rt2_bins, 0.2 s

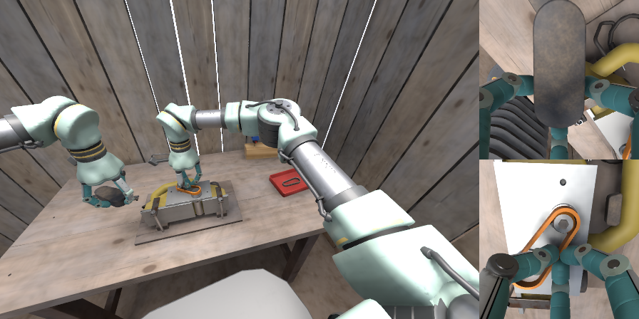R 559 -13 148, -3 2 -100, 82 -58 -4, 1, tips 0 -9 147, 7 6 146, -7 6 146. L 525 183 194, 0 1 -100, 99 -17 -1, 42, tips 0 30 146, 26 -15 145, -25 -14 145. Base. Head -21 36. Camera 109 -31 561, 75 -29 -59, -36 -93 0

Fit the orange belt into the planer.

0 128 127 128 128 128 128 255 128 122 130 134 132 131 122 132 131 128 128 128 128 128 128 206 128 128 128 128 129 128 127 128 129 128 128 128 128 128
